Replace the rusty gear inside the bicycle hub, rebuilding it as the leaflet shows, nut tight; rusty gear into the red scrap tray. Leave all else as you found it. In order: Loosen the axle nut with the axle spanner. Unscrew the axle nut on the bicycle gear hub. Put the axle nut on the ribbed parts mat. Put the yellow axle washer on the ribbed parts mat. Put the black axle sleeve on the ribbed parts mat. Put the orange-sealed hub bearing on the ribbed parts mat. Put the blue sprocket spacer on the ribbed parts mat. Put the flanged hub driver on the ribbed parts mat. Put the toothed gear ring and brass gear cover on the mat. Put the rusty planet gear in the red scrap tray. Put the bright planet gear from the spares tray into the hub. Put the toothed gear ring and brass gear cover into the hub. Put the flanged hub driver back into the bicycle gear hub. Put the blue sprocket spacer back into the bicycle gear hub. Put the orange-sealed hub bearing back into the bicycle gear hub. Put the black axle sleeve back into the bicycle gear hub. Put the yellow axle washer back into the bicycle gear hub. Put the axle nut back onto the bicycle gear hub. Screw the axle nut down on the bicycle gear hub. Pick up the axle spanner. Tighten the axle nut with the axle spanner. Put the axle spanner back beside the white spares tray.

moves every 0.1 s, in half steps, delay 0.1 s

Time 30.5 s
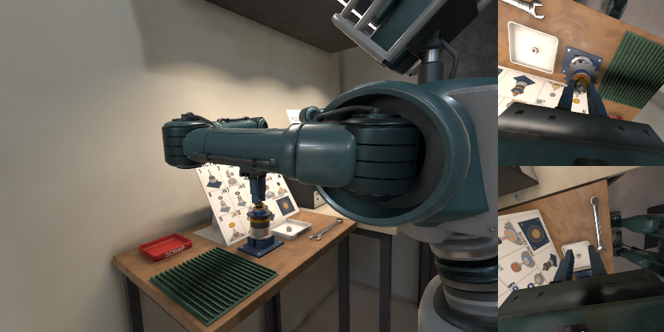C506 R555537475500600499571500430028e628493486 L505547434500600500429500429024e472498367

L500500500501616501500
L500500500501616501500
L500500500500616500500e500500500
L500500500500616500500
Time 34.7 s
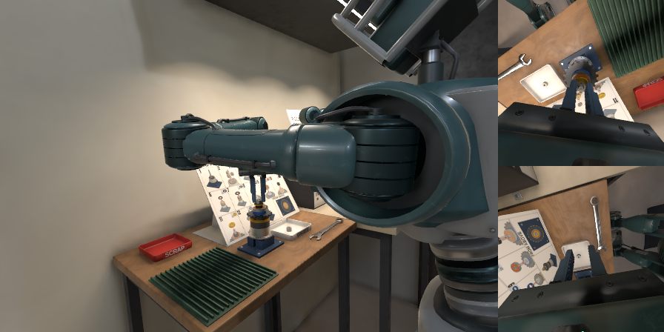C506 R555537475500600499571500430028e628494486 L505547434500600500402500481016e472499368

L501500501500384500500
L501500501500384500500e500488497
L501500501501382499500
L500500500501384499500
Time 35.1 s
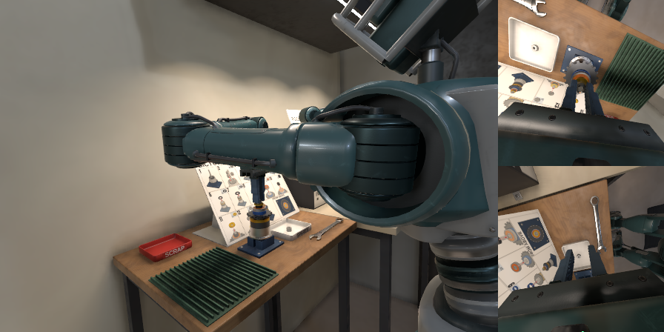C506 R555537475500600499571500430028e628493486 L505547434500600500450500413016e472497367

L500500500500384500500
L500500500499390499500
L500500500500422500500
L500500500500458500510e501492501
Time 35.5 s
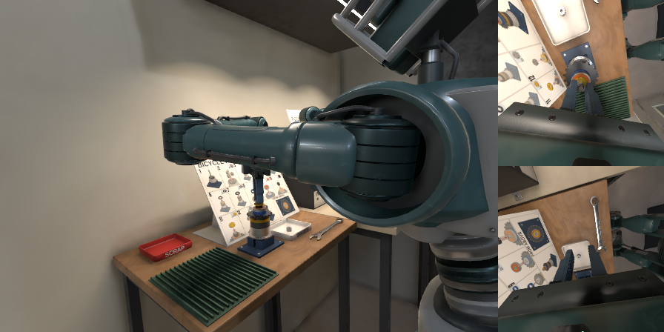C506 R555537475500600499571500430028e628493486 L505547434500600500532500405016e472496367

L500500500500482500508
hold
hold
L500500500500508500500
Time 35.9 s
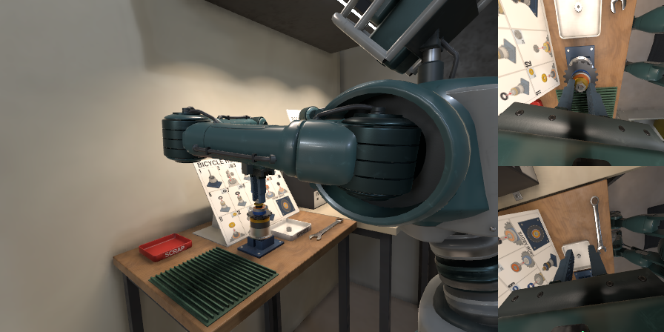C506 R555537475500600500571500430028e628493486 L505547434500600500550500413024e472495367

L500500500500548500500
L500500500500590500500
L500500500500612500500
L500500500500616500500e500502500
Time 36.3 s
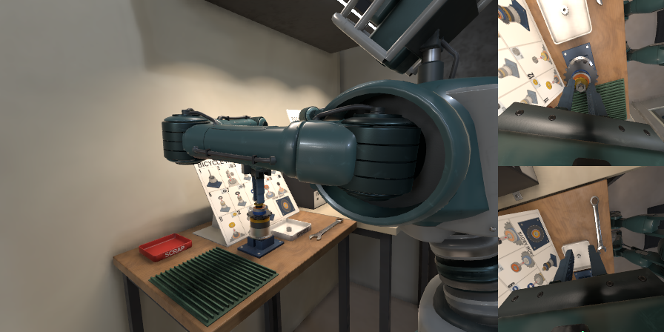C506 R555537475500600499571500430028e628493486 L505547434500600500518500402024e472496367

L500500500500616500500
L500498500500616500500
L500500500500616500500
L500500500500616500500e500502500
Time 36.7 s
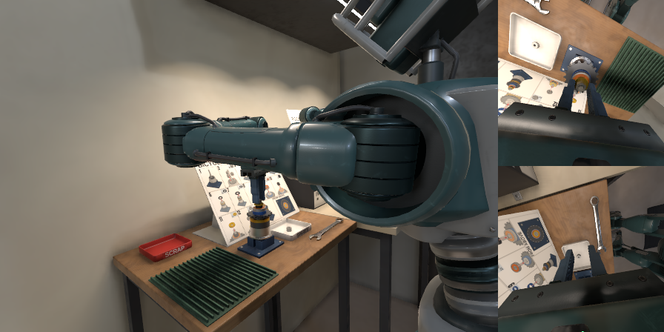C506 R555537475500600499571500430028e628493486 L505547434500600500437500422024e472498367

L500500500500618500500
L500500500500616500500
L500500500501616501500e500500500
L500500500501616501500
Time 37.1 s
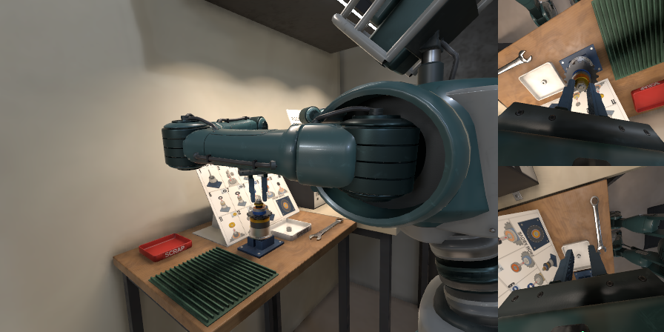C506 R555537475500600499571500430028e628494486 L505547434500600500400500496024e472499367

L500500500500616500500
L500500500500616500500
L500502500500616500500e500500500
L500500500500616500500
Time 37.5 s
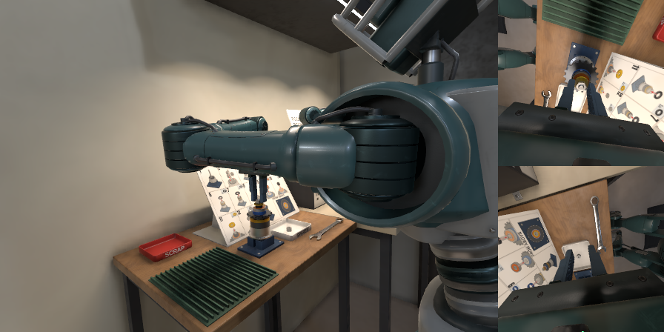C506 R555537475500600499571500430028e628494486 L505547434500600500432500573024e472500367

L500500500500616500500
L500500500500616500500
L500500500501618501500e500500500
L500500500501616501500
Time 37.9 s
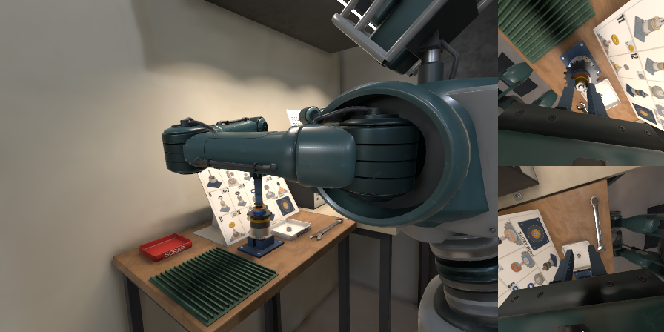C506 R555537475500600499571500430028e628493486 L505547434500600500511500599024e472501368

L500500500500616500500
L500500500500616500500
L500500500500616500500e500500500
L500500500500610500500
